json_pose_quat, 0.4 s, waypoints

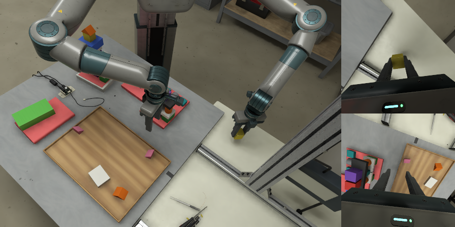R 591 -137 196, -1 0 -100, 76 -65 -1, 56. L 632 272 66, 1 0 -100, 5 100 0, 38. Base. Camera 1087 -263 1015, -53 21 -82, 21 97 11
{"right": {"position": [0.591, -0.137, 0.196], "rotation": [0.003, -0.909, -0.418, 0.006], "gripper": 0.056}, "left": {"position": [0.632, 0.272, 0.066], "rotation": [0.003, 0.025, 1.000, 0.002], "gripper": 0.038}, "base": [0.000, 0.000, 0.000]}

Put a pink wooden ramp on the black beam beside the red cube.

{"right": {"position": [0.644, -0.152, 0.062], "rotation": [0.000, -0.886, -0.464, 0.001]}, "left": {"gripper": 0.000}}
